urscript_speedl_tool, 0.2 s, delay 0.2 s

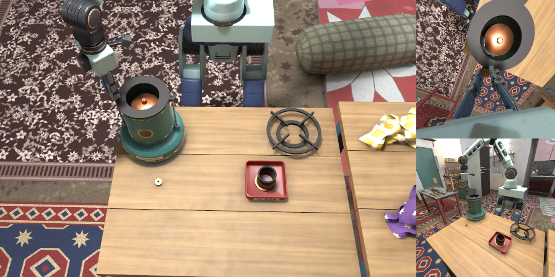R -303 868 691, 0 100 1, 62 1 -78, 21. Base. Camera 1134, -2 86 52, 100 3 0

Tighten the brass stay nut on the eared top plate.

speedl(in_tool([0.000, -0.002, 0.001, 0.00, 0.01, 0.25]), a=5)
rq_move(255)
set_base([0.000, 0.000, 0.00])
